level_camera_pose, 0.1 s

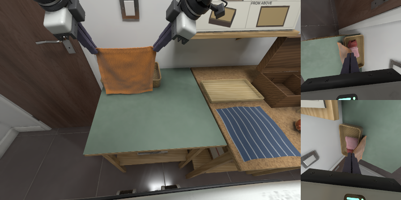R 26 205 439, -46 79 42, -3 45 -89, 2. L -214 203 418, 4 89 45, -10 -44 89, 3. Base. Head -5 50. Camera 1274, 0 77 64, 100 0 0
R506551360454579542497545411002 L447551354504589545490456589003 B500500500 E500500

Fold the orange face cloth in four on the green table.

R507555353454580538498542409000 L447555348504591542490458590000
